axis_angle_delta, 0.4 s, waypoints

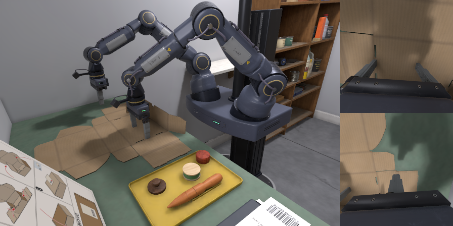R 574 -321 855, 5 1 -100, 2 -100 -1, 0. L 501 -51 795, 1 0 -100, 2 -100 0, 110. Base. Camera 767 625 1205, -47 -77 -43, -83 55 -6

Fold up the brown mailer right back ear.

right position: 4.0 -1.0 -5.1; rotation: -0.97 -0.24 0.03 0.5
left position: -0.2 0.1 -1.5; rotation: -0.56 0.76 0.33 0.4; gripper: 11.0
base: 0.0 0.0 0.0
